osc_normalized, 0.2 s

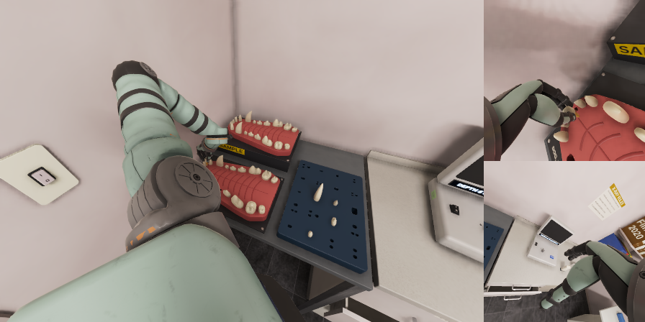R 429 -171 624, 0 0 -100, 100 0 0, 81, tips 13 -10 103, 18 89 104, 3 90 105. L 191 645 74, 0 0 -100, 43 -90 0, 8, tips 13 -29 105, 20 -50 106, 6 -50 105. Base. Head 58 44. Camera 35 72 609, 38 62 -69, 85 -52 0

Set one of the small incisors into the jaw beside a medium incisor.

[0.000, 0.000, 0.000, 0.000, 0.000, 0.000, -1.00, 0.000, 0.000, 0.000, 0.000, 0.000, 0.000, 0.000, 0.000, 0.000, -0.090, 0.106, -0.036, 0.008, -0.006, -0.011, 1.00, 0.000, 0.000, 0.000, 0.000, 0.000, 0.000, 0.000, 0.000, 0.000, 0.000, 0.000, 0.000, 0.000, 0.000]
